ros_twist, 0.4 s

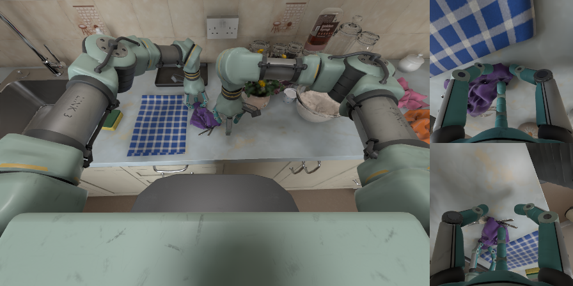R 454 -50 1000, -1 0 -100, -46 89 0, 53, tips 0 -35 147, 30 17 147, -30 18 147. L 629 85 927, 0 0 -100, 99 17 0, 34, tips 0 25 147, 22 -13 146, -21 -12 146. Base. Head 0 60. Camera 95 0 1484, 50 0 -87, 0 -100 0

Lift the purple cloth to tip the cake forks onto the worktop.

right_twist: {linear: {x: 0.000, y: 0.000, z: 0.000}, angular: {x: 0.00, y: 0.00, z: 0.00}}
right_gripper: {position: 0.054}
right_thumb: {thumb_x: 0.000, thumb_y: 0.000, thumb_z: 0.000}
right_index: {index_x: 0.000, index_y: 0.000, index_z: 0.000}
right_middle: {middle_x: 0.000, middle_y: 0.000, middle_z: 0.000}
left_twist: {linear: {x: 0.001, y: -0.001, z: -0.001}, angular: {x: 0.00, y: 0.00, z: 0.00}}
left_gripper: {position: 0.034}
left_thumb: {thumb_x: 0.000, thumb_y: 0.000, thumb_z: 0.000}
left_index: {index_x: 0.000, index_y: 0.000, index_z: 0.000}
left_middle: {middle_x: 0.000, middle_y: 0.000, middle_z: 0.000}
cmd_vel: {linear: {x: 0.000, y: 0.000}, angular: {z: 0.000}}
head: {pan: 0.00, tilt: 0.00}
